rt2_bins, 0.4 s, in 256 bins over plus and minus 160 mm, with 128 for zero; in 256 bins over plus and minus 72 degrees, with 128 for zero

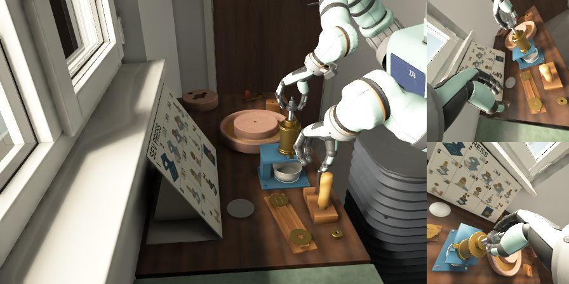R 452 47 245, 0 -1 -100, 91 -42 0, 32, tips 12 17 104, 18 62 105, 3 62 106. L 467 332 252, 0 0 -100, -58 82 0, 25, tips 13 -20 104, 18 -58 105, 3 -58 105. Base. Camera 668 903 661, 0 -86 -52, -100 3 -5

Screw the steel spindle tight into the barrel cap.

0 127 127 128 129 129 213 154 128 128 128 128 128 128 128 128 128 128 128 128 128 128 128 176 128 128 128 128 128 128 128 128 128 128 128 128
